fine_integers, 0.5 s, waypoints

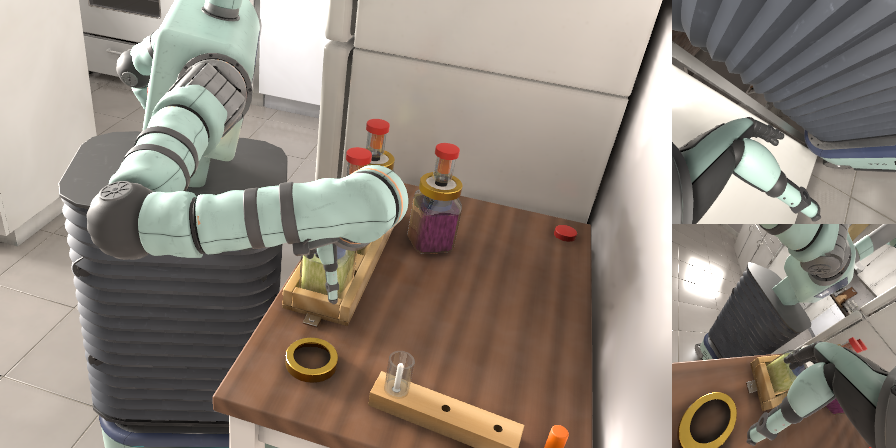R 247 -477 954, 0 2 -100, -24 97 2, 81, tips 13 -11 103, 18 89 104, 3 90 105. L 52 285 513, 0 0 -100, -65 76 0, 81, tips 13 10 103, 18 -89 104, 3 -89 105. Base. Camera 183 -1212 1521, 9 83 -55, 100 -5 8
24665,-47725,95393,3827,-31166,-283,8060,1286,-1072,10310,1773,8903,10425,338,8965,10526,5235,28471,51332,-10802,29490,-28,8060,1270,1029,10333,1783,-8899,10428,341,-8949,10526,0,0,0

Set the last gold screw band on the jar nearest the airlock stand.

23598,-51775,85527,3882,-31127,-78,8060,1303,-1062,10327,1779,8946,10439,330,8987,10492,5244,28477,51310,-10806,29501,-17,8060,1268,1024,10334,1784,-8896,10429,341,-8945,10527,14,13,3
